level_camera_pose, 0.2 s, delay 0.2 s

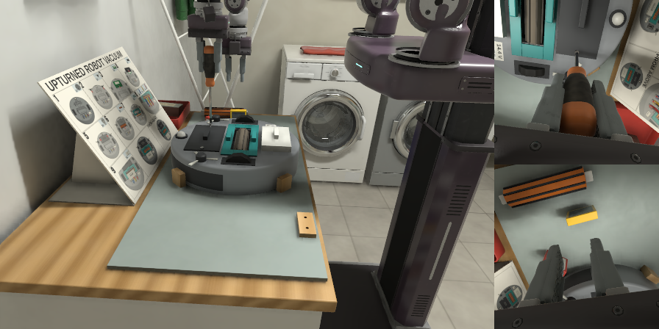R -30 267 1129, 0 100 0, 100 0 -5, 32. L -90 191 912, 0 100 0, -100 0 8, 30. Base. Camera 436, 1 46 89, 100 -3 0
R493567532500600500600500495032 L478548478500600500400500508030 B500500500

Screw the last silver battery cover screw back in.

L478548478500600500436500423021
